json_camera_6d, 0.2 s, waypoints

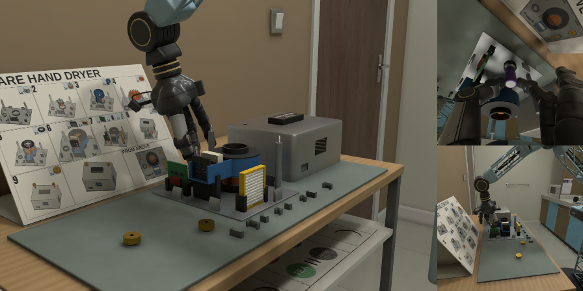R -56 19 1011, 28 93 24, 10 -27 96, 18, tips 0 -21 174, 30 99 175, 0 21 177, -30 95 176. Camera 339, -1 -97 -24
{"arm": {"position": [-0.056, 0.019, 1.011], "rotation": [-0.956, 0.242, 0.164, 0.096, -0.270, 0.958], "gripper": 0.018, "thumb": [0.000, -0.021, 0.174], "index": [0.030, 0.099, 0.175], "middle": [0.000, 0.021, 0.177], "ring": [-0.030, 0.095, 0.176]}}

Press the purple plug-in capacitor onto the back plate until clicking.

{"arm": {"position": [-0.056, 0.027, 1.012], "rotation": [-0.957, 0.241, 0.164, 0.095, -0.275, 0.957], "gripper": 0.003, "thumb": [0.000, 0.014, 0.155], "index": [0.030, 0.099, 0.175], "middle": [0.000, -0.033, 0.142], "ring": [-0.030, 0.095, 0.177]}}
